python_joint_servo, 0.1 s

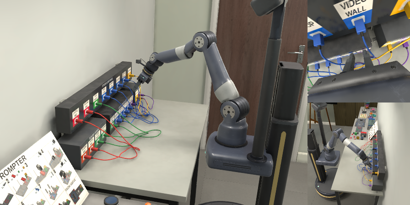R joints 28 39 71 24 41 -43, 639 -235 150, 57 1 -82, 1 -100 0, 27. Torso joints 422. Base. Camera 92 1609 758, 21 -92 -34, -97 -24 3
arm.servo_j([0.483, 0.678, 1.245, 0.423, 0.721, -0.746])
arm.gripper.move(0.027)
torso.move(0.422)
base.move(0.000, 0.000, 0.000)

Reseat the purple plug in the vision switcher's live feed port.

arm.servo_j([0.484, 0.689, 1.242, 0.427, 0.715, -0.752])
